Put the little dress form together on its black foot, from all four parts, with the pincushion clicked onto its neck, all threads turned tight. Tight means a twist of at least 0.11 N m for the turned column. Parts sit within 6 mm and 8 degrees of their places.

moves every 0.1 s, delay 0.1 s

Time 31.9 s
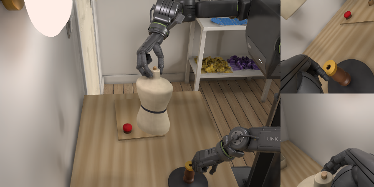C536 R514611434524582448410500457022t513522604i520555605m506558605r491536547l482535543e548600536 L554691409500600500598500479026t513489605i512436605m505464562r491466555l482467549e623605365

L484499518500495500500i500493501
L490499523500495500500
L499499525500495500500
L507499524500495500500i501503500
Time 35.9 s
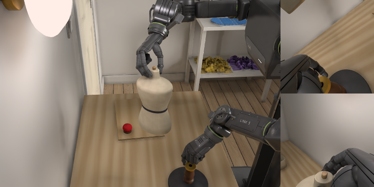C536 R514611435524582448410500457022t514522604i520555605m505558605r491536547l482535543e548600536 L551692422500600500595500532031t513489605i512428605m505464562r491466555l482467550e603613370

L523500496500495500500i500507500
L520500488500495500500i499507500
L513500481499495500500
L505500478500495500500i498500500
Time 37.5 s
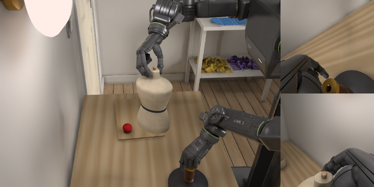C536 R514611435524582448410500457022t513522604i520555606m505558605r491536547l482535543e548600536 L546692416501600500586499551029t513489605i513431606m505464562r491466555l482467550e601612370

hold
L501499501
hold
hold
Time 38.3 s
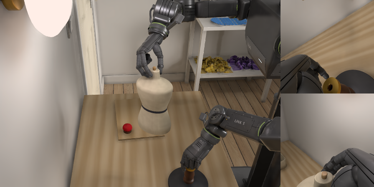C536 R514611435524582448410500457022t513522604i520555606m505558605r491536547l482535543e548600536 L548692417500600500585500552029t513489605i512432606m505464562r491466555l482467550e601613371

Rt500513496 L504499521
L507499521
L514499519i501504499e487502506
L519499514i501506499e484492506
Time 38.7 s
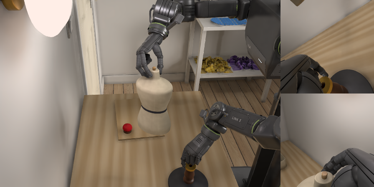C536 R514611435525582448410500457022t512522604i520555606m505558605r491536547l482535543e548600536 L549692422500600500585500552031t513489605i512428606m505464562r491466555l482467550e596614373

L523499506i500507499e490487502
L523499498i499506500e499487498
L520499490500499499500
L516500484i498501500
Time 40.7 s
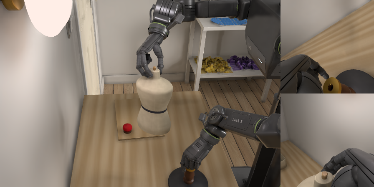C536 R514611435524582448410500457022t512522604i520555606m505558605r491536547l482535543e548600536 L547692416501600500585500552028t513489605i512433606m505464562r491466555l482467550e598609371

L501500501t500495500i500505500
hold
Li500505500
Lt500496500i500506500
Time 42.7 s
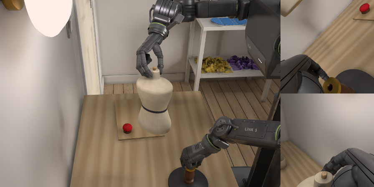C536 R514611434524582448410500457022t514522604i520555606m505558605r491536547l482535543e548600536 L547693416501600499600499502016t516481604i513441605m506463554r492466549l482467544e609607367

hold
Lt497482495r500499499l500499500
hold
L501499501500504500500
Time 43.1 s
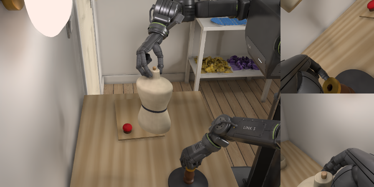C536 R514611435524582448410500457022t514522604i520555606m505558605r491536547l482535543e548600536 L547693416501600499600499508016t514481604i513441605m506463553r492465548l482466543e608607367

Rt500513496 L501499501500511500500
L501499501500516500500
L501499501500519500500
L501499501500516500500
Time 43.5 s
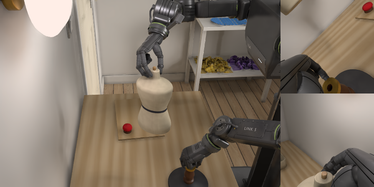C536 R514611435524582448410500457022t512522604i520555606m505558605r491536547l482535543e548600536 L547693416501600499600499498016t515481604i513441605m506463553r492465548l482465543e610607367

L501499501500511501500
hold
hold
hold
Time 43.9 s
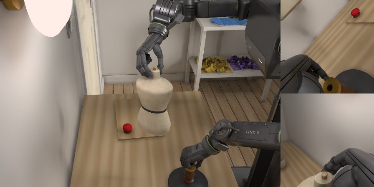C536 R514611435524582448410500457022t512522604i520555606m505558605r491536547l482535543e548600536 L546693416500600499599500486016t515481604i513441605m506463553r492465548l482465543e612606366

hold
L502498501t497487497i502515496r500499499
L502496501t499496499i501504499r500500499
L502488501t500501500i500499500r500501500
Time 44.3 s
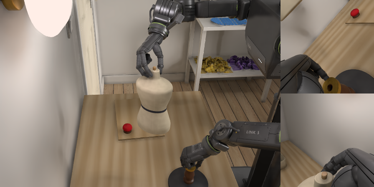C536 R514611435525582448410500457022t512522604i520555606m505558605r491536547l482535543e548600536 L547693416500600499599500486017t515481604i512441605m506463553r492464547l482465543e612606366

L503480503500500500500t500502500i500499500r500501500
L511475510502499500500t500502500i500499500
Rt502513497 L520475519504497500500t500503500i500497500m500500501r500500501l500500501
L525476535507495501500t499507500i500493500m500501505r500502502
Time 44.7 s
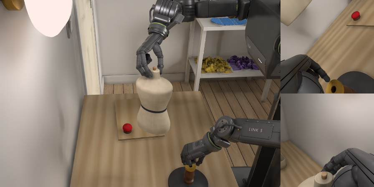C536 R514611435524582448410500457022t512522604i520555606m505558605r491536547l482535543e548600536 L548687417500600500599500487019t515483604i512439605m506463553r492465547l482465543e616605365

L523476550509493501500t498506500m500500505r500501505l500501504
L515477563512491501500m500500505r500501504l500501503
L504479569513490501500m500500505
L495483572514490501500r500500502l501501503
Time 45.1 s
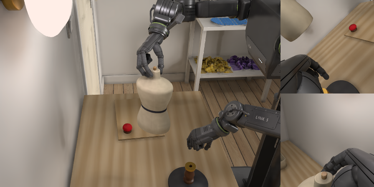C536 R514611435524582448410500457022t512522604i520555606m505558605r491536547l482535543e548600536 L554680432499599510600502494028t514489604i512433605m506463558r492467552l481466547e610606367

L488485573515489502500t499500500r500500503l501501503e429516527
L483487573515489502500m500500501r500499503e427518535
L479490572516488502500r500500502e430520542
L474492571516488502500e436522547
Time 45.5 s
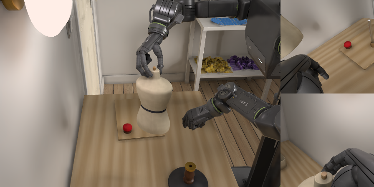C536 R514611435524582448410500457022t513522604i520555606m505558605r491536547l482535543e548600536 L550675455496597525600503507029t513489604i512433605m506463562r492466555l482467550e588612377

L469495569516488503500e443523551
L463497567515489503500
L459500563515489503500
L453503558514490502500
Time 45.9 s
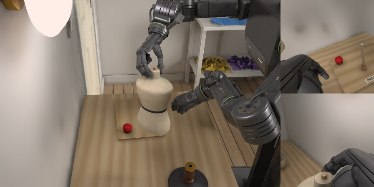C536 R514611435524582448410500457022t513522604i520555606m505558605r491536547l482535543e548600536 L540674477490591540598503520029t513489604i512433605m506463562r492467555l482467550e571619393

L449507551514490502500e474520546
L447511539512491502500e481517538
L449513527510492502500e487513529
L460515517e492512522
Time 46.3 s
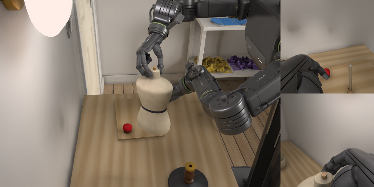C536 R514611435524582448410500457022t513522604i520555606m505558605r491536547l482535543e548600536 L524676493484585551595500530029t513489604i512433605m506463562r492467555l482467550e564625406

L473516511504497502500e495510517
L486512506e498507510
L494507503e500505504
hold
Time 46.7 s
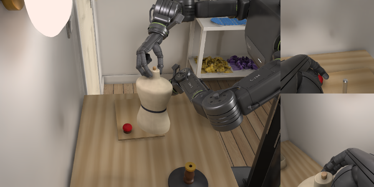C536 R514611435524582448410500457022t513522604i520555606m505558605r491536547l482535543e548599536 L516681497481582554594499534029t513489604i512433605m506463562r492467555l482467550e563627410

hold
hold
hold
hold
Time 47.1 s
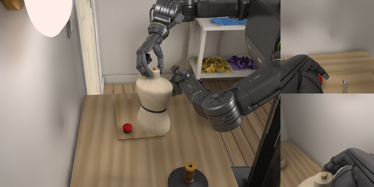C536 R514611435524582448410500457022t513522604i520555606m505558605r491536547l482535543e548600536 L515681497481582554594500534029t513489604i512433605m506463562r492467555l482467550e563628410

L501500500
hold
hold
L499507504t500495500i500505500
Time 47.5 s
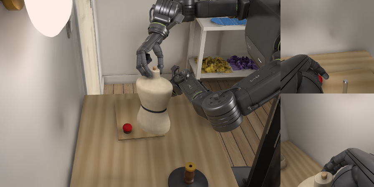C536 R514611435524582448410500457022t513522604i520555606m505558605r491536547l482535543e548600536 L515681497481582554594500534029t513489604i512433605m506463562r492467555l482467550e563628410

L496515509
L494523515t500495500i500505500
L494527518t500496500i500505500
L495525517499499500500t500496500i500505500e497513523
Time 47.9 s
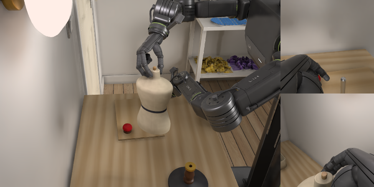C536 R514611435524582448410500457022t513522604i520555606m505558605r491536547l482535543e548600536 L514686500481582554594500534021t513484604i512437605m506463562r492467555l482467550e563632415

L496520514t500496500i500505500
L498512509t500496500i500505500
L500506505500500500500t500496500i500505500
Lt500496500i500505500
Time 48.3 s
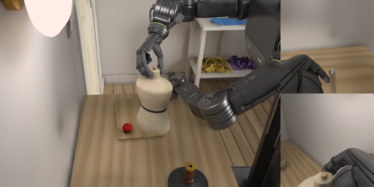C536 R514611435524582448410500457022t513522604i520555606m505558605r491536547l482535543e548600536 L512692504480582554594500534014t513480605i513443605m506463562r492467555l482467550e562634420

Lt500496500i501505500
Lt500496500i501505500
Lt500496500i501505500
Lt499495500i500505500
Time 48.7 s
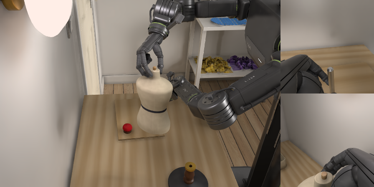C536 R514611435524582448410500457022t513522604i520555606m505558605r491536547l482535543e548600536 L512693504481582554594500534007t513476605i513449606m506463562r492467555l482467550e562634420

Lt499495500i500505500
Lt500495500i501505500
Lt500498499i500503499
Lt501493498i501508497r500500499
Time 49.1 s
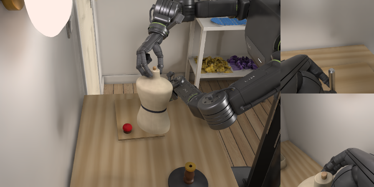C536 R514611435524582448410500457022t513522604i520555606m505558605r491536547l482535543e548600536 L512693504481582554594500534001t512472605i514453606m506463562r492467555l482467550e562634420

Lt501487495i502514494m500500497r500500498l500500498
Lt502483494i503516493r500500497l501500498
L501499501
Lt502483494i503516493m500500497r500500498l501500498
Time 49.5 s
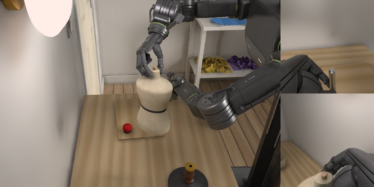C536 R514611435524582448410500457022t513522604i520555606m505558605r491536547l482535543e548600536 L512693504481582554594500534000t512471604i514454605m506463559r492467553l483467548e562634420

Lr500500498
Lt503484494m500500497r500500498l500500498
Lm500500497r500500498l500500498
L501497501
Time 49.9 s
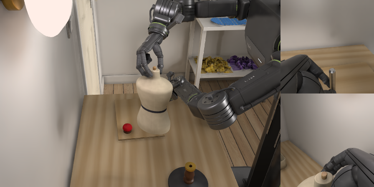C536 R514611435524582448410500457022t513522604i520555606m505558605r491536547l482535543e548600536 L512693504481582554594500534000t512470604i514454605m506463556r492467551l483467546e562634420

L501488501m500500498r500500498l500499498
L502478500
L505471500
L510468498m500499499r500499499l500499499e496484490
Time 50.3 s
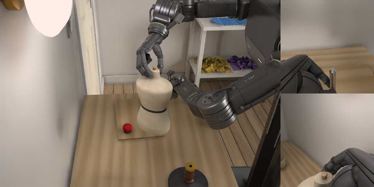C536 R514611435524582448410500457022t513522604i520555606m505558605r491536547l482535543e548600536 L512689504481582554594500534000t512470604i514454605m506463554r492467549l482466544e562632418

L518466489e499482481
L527466478e505481469
L534467463e514482456
L537469452m500500499r499499499l500499499e522481447
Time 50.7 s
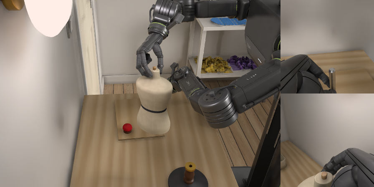C536 R514611435525582448410500457022t513522604i520555606m505558605r491536547l482535543e548600536 L519678499480582554594500534000t512470604i514454605m506462553r492466548l482466543e563627410

L537471444e530479441
Rt503512497i499492497 L536474440500501500500e537477440
L534476437e546476438
L533479436500501500500r500499500e555475438
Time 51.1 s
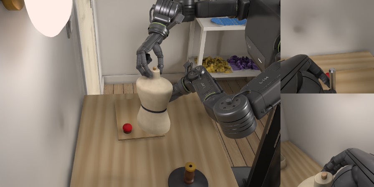C536 R514611435524582448410500457022t513522604i520554606m505558605r491536547l482535543e548600536 L528670483480582554594500534000t512470604i514454605m506462553r491465547l482465543e573620391

L532481435e563474442
L531482434e572472445
L530484433500501500500e581471451
L528486431e588471460
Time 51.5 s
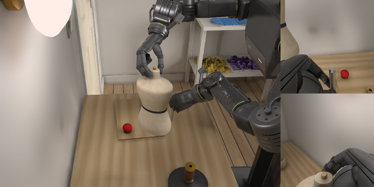C536 R514611435525582448410500457022t514521604i520554605m505557605r491536547l482535543e548600536 L539664459481582554594500533000t512470604i514454605m506462553r492464547l482465542e594612373

Rt500513497 L527489430
L526490430501500501500
L523494430
L520498430
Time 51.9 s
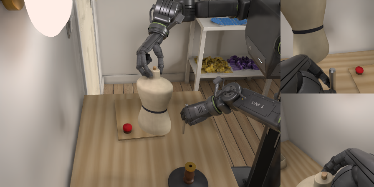C536 R514611435525582448410500457022t513521604i520554605m505557605r491536547l482535543e548600536 L545661439481581555595500533000t512470604i514454605m506462553r492464547l482465542e623603365

L512505435
L506512443
L500517460
L497520476499501500500
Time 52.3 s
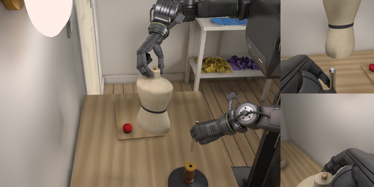C536 R514611435524582448410500457022t513521604i520554605m505557605r491536547l482535543e548600536 L548664418480581556595501533000t512470604i514454605m506462553r492464547l482465542e638598365

L497516489
hold
hold
hold
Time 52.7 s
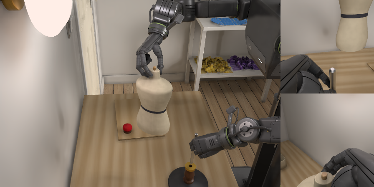C536 R514611435525582448410500457022t513521604i520554605m505557605r491536547l482535543e548600536 L547668415481581555595501532000t512470604i514454605m506462553r492464547l482465542e636599365

hold
hold
Lt504484494
hold
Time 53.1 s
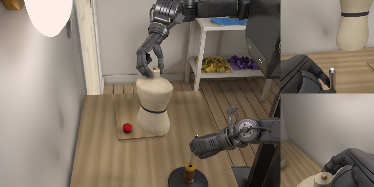C536 R514611435524582448410500457022t513521604i520554605m505557605r491536547l482535543e548600536 L547668415481581555595501532000t513470604i514454605m506462553r492464547l482465542e636599365

L501499502
hold
hold
hold
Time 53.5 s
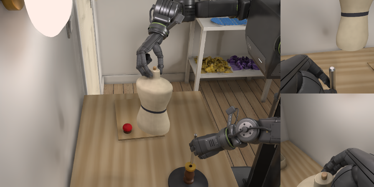C536 R514611435524582448410500457022t513521604i520554605m505557605r491536547l482535543e548600536 L547668415481581555595501532000t514470604i514454605m506462553r492464547l482465542e636599365

hold
L500501501500500502500
L500503500
L500504500500500502500
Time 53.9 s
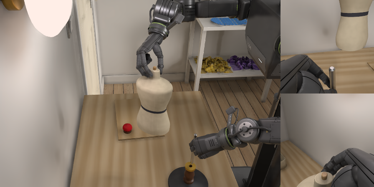C536 R514611435524582448410500457022t513521604i520554605m505557605r491536547l482535543e548600536 L547668415481581555595501532000t514470604i514454605m506462553r492464547l482465542e636599365

L501506501
L501506501
L501506501
L501506501
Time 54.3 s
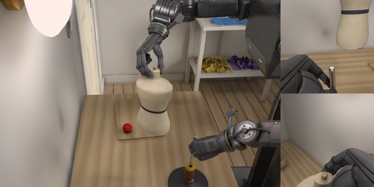C536 R514611435524582448410500457022t513521604i520554605m505557605r491536547l482535543e548600536 L547670414480581555595502532000t514470604i514454605m506462553r492464547l482465542e635600365

L501506501
L502507501
L501507501
L501507502
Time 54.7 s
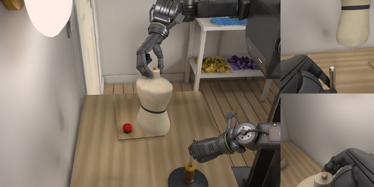C536 R514611435524582448410500457022t513521604i520554605m505557605r491536547l482535543e548600536 L547673414480581555595502532000t514470604i514454605m506462553r492464547l482465542e634601365

L501506502
L501506502
L501506501
L501507501
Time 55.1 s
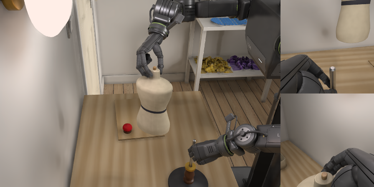C536 R514611435524582448410500457022t513521604i520554605m505557605r491536547l482535543e548600536 L547675415480581555595502532000t514470604i514454605m506462553r492464547l482465542e633602365

L502507501t502484494
L501506501
L501506501
L501504501
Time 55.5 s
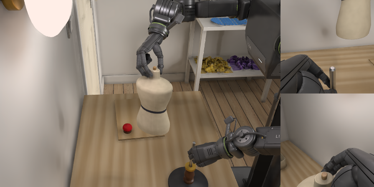C536 R514611435524582448410500457022t513521604i520554605m505557605r491536547l482535543e548600536 L547677415480581555595502532000t513470604i514454605m506462553r492464547l482465542e632602365

hold
hold
hold
hold
